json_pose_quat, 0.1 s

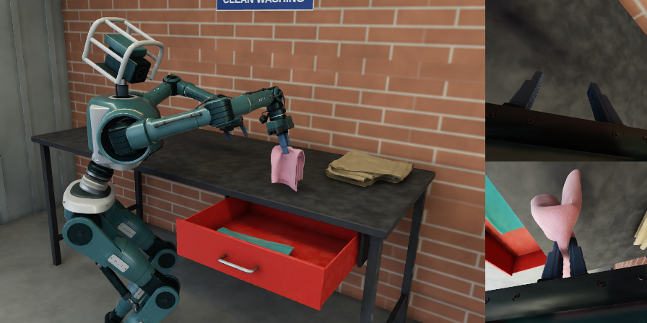R 619 -114 962, 27 -21 -94, 73 68 6, 10. L 513 344 911, 47 40 -79, 86 -42 30, 70. Base. Camera 172 -1599 1377, 18 94 -29, 98 -18 3
{"right": {"position": [0.619, -0.114, 0.962], "rotation": [0.166, 0.400, 0.900, -0.041], "gripper": 0.010}, "left": {"position": [0.513, 0.344, 0.911], "rotation": [0.033, -0.779, -0.536, -0.324], "gripper": 0.070}, "base": [0.000, 0.000, 0.000]}

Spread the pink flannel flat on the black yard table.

{"right": {"position": [0.626, -0.143, 0.962], "rotation": [0.171, 0.401, 0.899, -0.032], "gripper": 0.006}}
